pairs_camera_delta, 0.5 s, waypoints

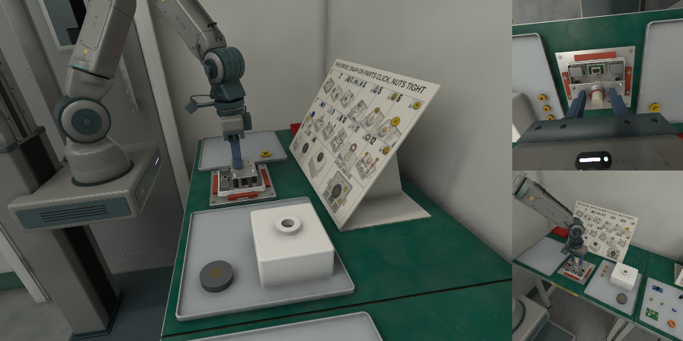R -48 -28 702, 9 88 47, -12 -45 88, 43. Base. Camera 376, -9 -88 -47

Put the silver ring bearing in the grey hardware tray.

position x=-1 y=-12 z=-6 grip=-42 | base forward=+0 left=+0 turn_left=+0.0
